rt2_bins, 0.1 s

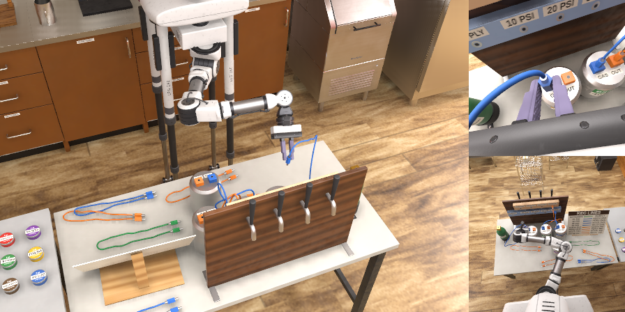R 816 135 1078, 70 -18 -69, -16 -98 8, 17. Base. Camera 2011 -556 2450, -66 26 -71, 36 93 1

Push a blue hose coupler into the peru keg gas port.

0 138 125 114 130 128 126 254 128 128 128
